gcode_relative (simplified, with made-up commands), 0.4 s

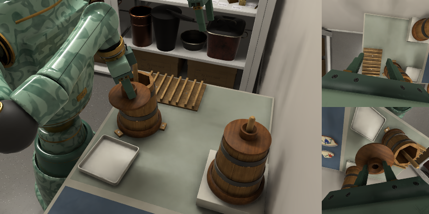R 394 -91 265, 19 16 -97, -66 75 0, 40. L 506 242 315, 26 -1 -96, -6 -100 0, 65. Base. Camera 713 -643 796, -28 67 -69, 93 38 0

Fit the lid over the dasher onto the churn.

T1 G91 G1 X-0.3 Y34.5 Z31.8 A0.0 B0.0 C0.0 S0.4
